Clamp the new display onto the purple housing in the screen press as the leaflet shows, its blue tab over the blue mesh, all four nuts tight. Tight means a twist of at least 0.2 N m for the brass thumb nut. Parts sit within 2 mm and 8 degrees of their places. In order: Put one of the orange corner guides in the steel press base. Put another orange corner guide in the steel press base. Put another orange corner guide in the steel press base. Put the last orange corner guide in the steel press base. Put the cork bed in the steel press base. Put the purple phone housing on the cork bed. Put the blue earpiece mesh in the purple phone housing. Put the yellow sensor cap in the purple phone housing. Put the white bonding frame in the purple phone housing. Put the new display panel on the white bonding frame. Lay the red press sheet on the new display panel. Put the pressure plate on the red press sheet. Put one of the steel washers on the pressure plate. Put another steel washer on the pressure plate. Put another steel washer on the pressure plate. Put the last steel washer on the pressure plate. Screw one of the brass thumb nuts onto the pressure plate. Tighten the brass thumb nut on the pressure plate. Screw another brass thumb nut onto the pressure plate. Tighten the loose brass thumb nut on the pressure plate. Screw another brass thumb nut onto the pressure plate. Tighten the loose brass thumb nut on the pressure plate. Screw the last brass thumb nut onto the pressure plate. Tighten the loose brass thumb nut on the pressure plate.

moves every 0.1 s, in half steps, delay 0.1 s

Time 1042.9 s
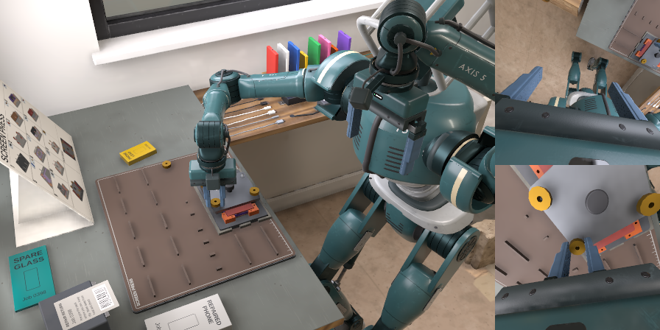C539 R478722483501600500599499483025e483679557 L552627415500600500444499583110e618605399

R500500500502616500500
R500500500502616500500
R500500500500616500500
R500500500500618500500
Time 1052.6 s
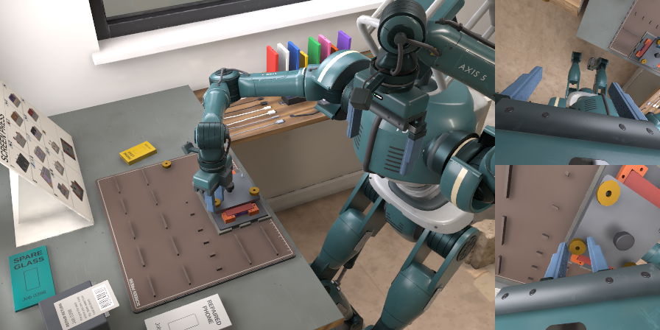C539 R478723483500600501525499597033e483678557 L552628415500600500444499583110e618605399

R500500500500384500500
R500500500500384498500
R500500500500384498500
R500500500500382500500
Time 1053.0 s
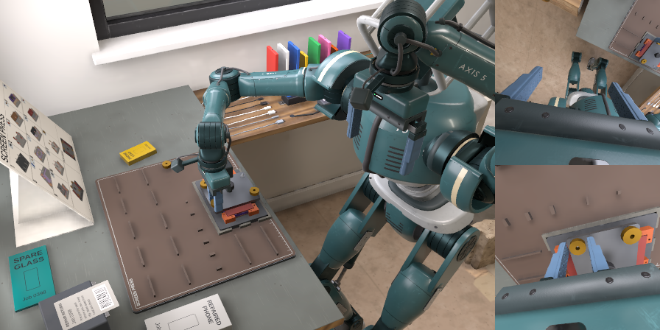C539 R478723483501600501442500581033e483677558 L552628415500600500444499583110e618605399

R500500500500390500500
R500500500500432500500
hold
hold
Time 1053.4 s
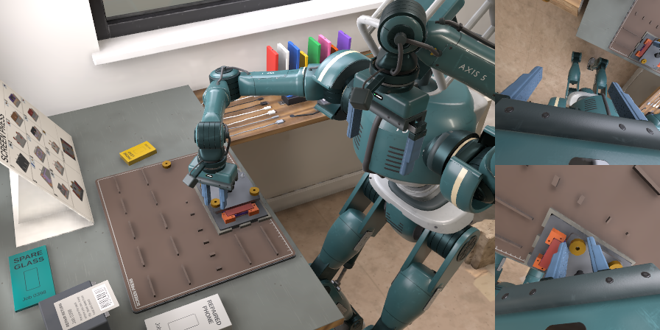C539 R478723483501600500405500531033e483677558 L552628415500600500444499583110e618605399

R500498500500500500500
hold
R500500500
R500500500500508500468
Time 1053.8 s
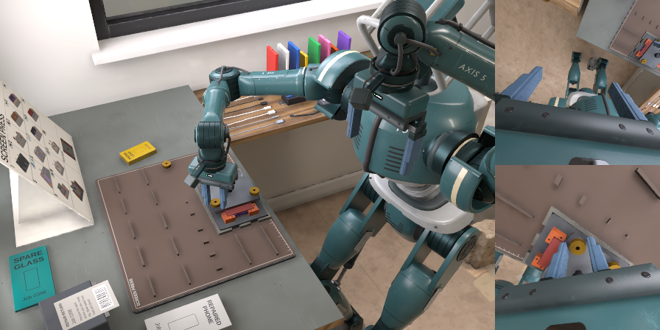C539 R478722483501600500405500530033e483677558 L552628415500600500444499583110e618605399

R500500500500542500500e500496502
R500500500500580500500
R500500500500596500500
R500500500500598500500
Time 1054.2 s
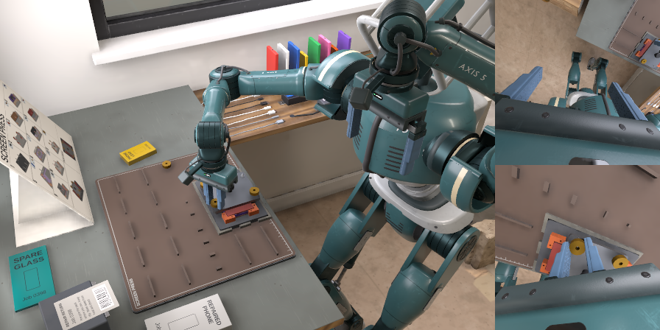C539 R478722483500600501424500566023e483677558 L552628415500600500444500583110e618605399

R500502500500600500500
R500502500500600500500
R500500500500600500500
R500500500500600500500
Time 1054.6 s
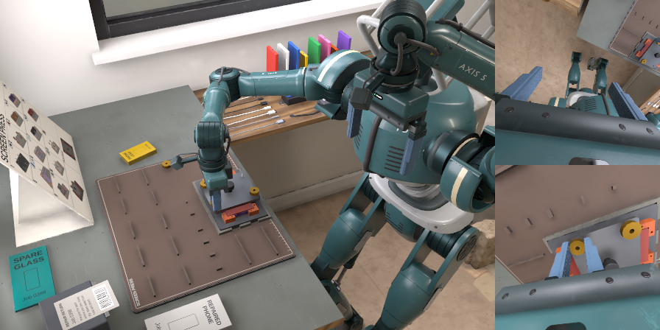C539 R477722483501600501490499599023e483678558 L552628415500600500444499583110e618605399

R500500500500600500500
R500502500500600500500e500498502
R500500500500600500500
R500500500500596500500
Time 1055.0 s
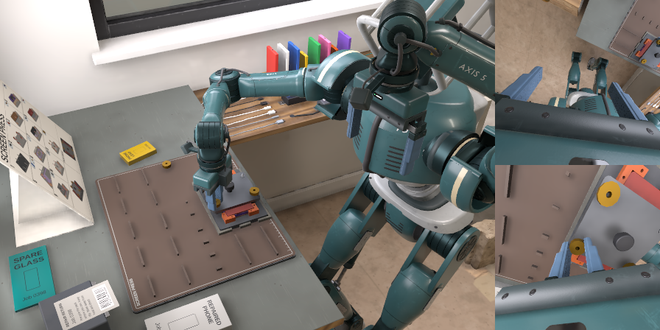C539 R478722483501600501561499580023e483678558 L552628415500600500444499583110e618606399

R500500500500582500500
R500500500500568500500
R500500500500562500500
R500500500500560500500
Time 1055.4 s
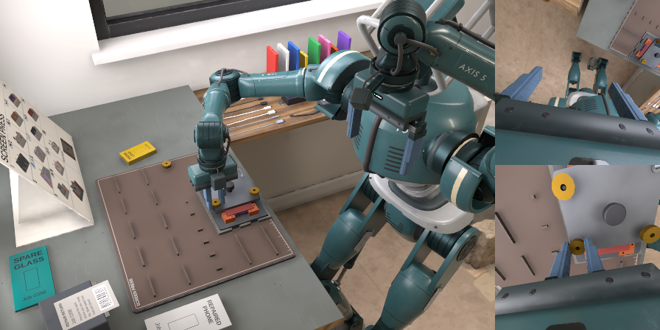C539 R478723483501600500595499532023e483679557 L552628415500600500444499583110e618605399

R500500500500560500500
R500500500500560500500
R500500500500560500500
R500500500500560500500
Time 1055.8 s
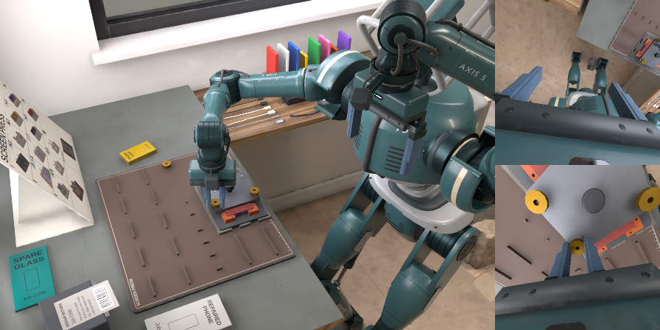C539 R478723483501600500599499487023e483680557 L552628415500600500444499583110e618605399

R500500500500560500500
R500500500500560500500
R500500500500560500500
R500500500500560500500
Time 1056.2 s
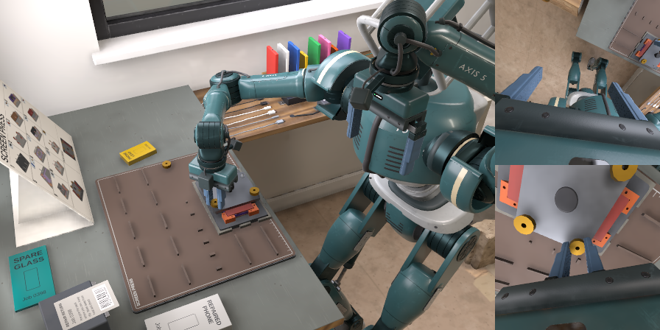C539 R478723483501600500584499445023e483681557 L552628415500600500444499583110e618605399

R500502500500560500500
R500502500500558500500
R500502500500546500500
R500500500500484500500
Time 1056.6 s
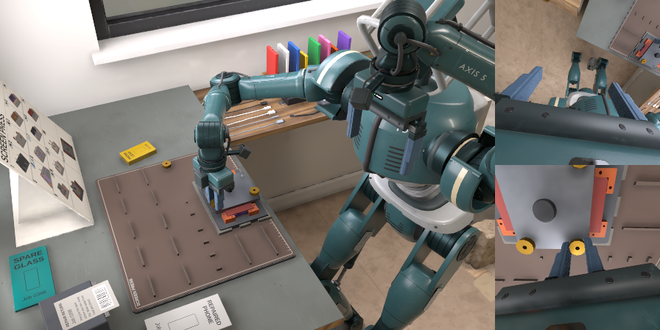C539 R478723483501600500554500416023e483681557 L552628415500600500444499583110e618605399

hold
hold
hold
hold
R500500500500498500512
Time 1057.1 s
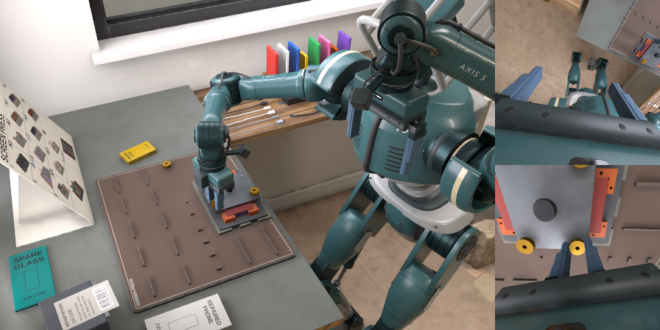C539 R478723483501600500562500422023e483681557 L552628415500600500444499583110e618605399

hold
hold
hold
R500492500
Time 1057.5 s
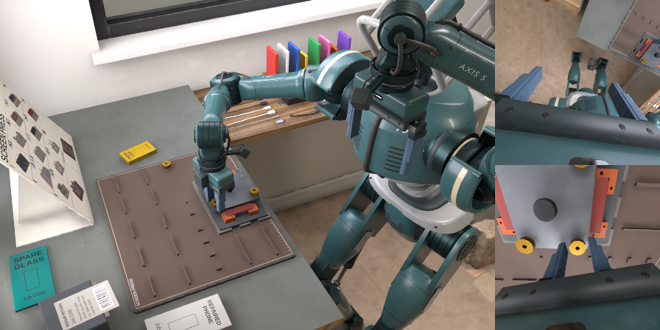C539 R478723483501600500563500422035e483681557 L552628415500600500444499583110e618605399

R500470500
R491456513500486500500e497464512
R465458548500454500500e505460544
R441470578500430500500e514470563
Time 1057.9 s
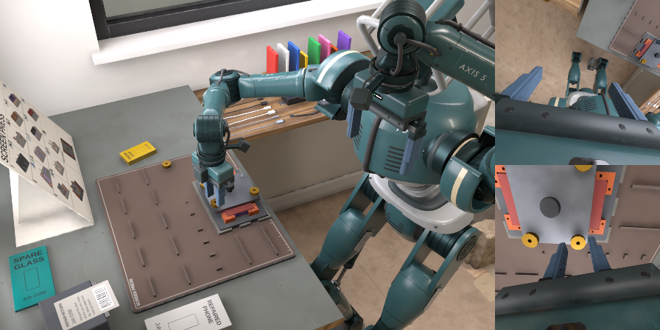C539 R476716486501600500570500429035e483675561 L552628415500600500444499583110e618605399

R432486592500420498500
R429498596500416500500
R427502595500416500500
R427504595502416500500
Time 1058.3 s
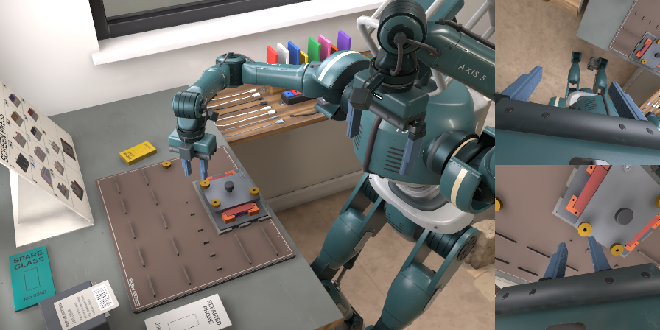C539 R461713506501600500598499481035e489673575 L552628415500600500444499583110e618606399

R429512596502416500500
R432524592500416500500
R434540586500416500500
R445550571500424502500
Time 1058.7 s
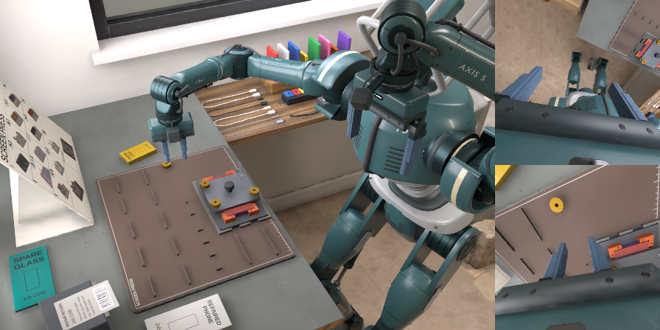C539 R445717526502600501591498542035e493673583 L552628415500600500444499583110e618606399

R467552542500444502500
R487540517500464500500
R498520504
R500506500500496502500
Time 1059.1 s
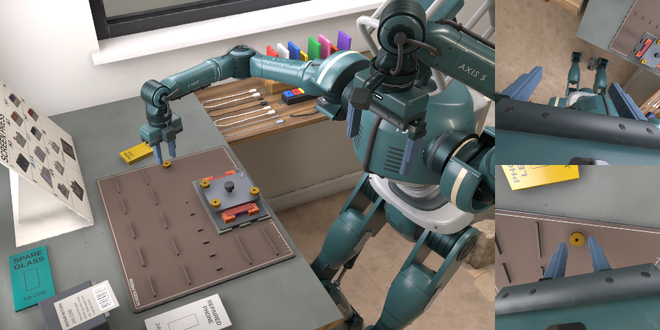C539 R439727534502600501569498572035e494675584 L552628415500600500444499583110e618606399

hold
hold
R500510498
R498518498
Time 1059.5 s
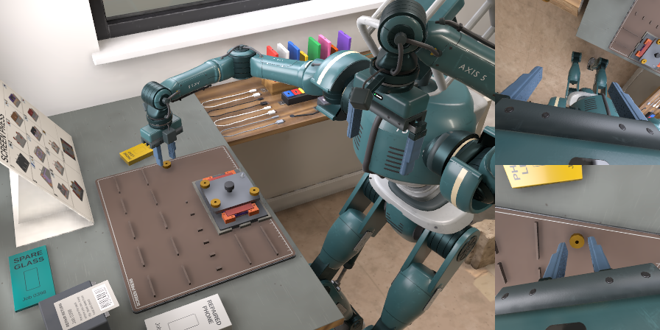C539 R439727534501600500569499572035e494675585 L552628415500600500444499583110e618606399

R498522500
R500520500
R500514500
hold
